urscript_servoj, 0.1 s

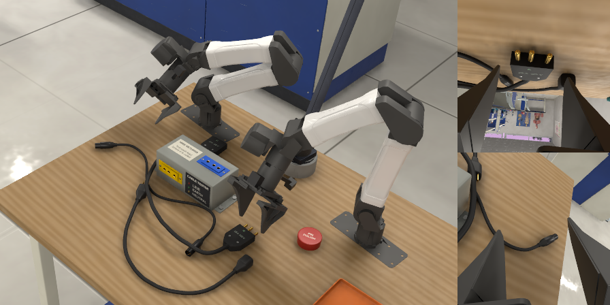R joints -55 -61 168 30 34 95, 273 -316 126, 90 16 -40, 40 -66 63, 75. L joints 56 -9 135 30 123 46, 271 106 41, 64 2 -77, 3 100 6, 75. Camera 1180 922 1234, -55 -55 -63, -74 67 6
servoj([-0.9674, -1.0626, 2.9295, 0.5190, 0.5851, 1.6533]) # right
rq_move(0) # right
servoj([0.9750, -0.1489, 2.3592, 0.5184, 2.1405, 0.8007]) # left
rq_move(0) # left

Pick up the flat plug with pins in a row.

servoj([0.9358, -0.1248, 2.3697, 0.4432, 2.1405, 0.8049]) # left
